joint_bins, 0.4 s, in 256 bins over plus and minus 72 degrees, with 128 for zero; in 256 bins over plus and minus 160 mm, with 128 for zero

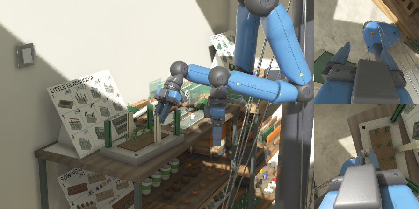R joints -30 -5 113 17 -74 -28, 430 57 137, 33 51 -79, 85 -53 1, 20. L joints 15 -35 142 0 -107 -15, 211 251 134, 0 0 -100, 0 -100 0, 94. Torso joints 754. Base. Camera 302 1917 734, 7 -96 -28, -100 -7 1

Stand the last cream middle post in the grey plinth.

128 128 125 129 130 126 1 128 128 128 128 128 128 255 128 128 128 128
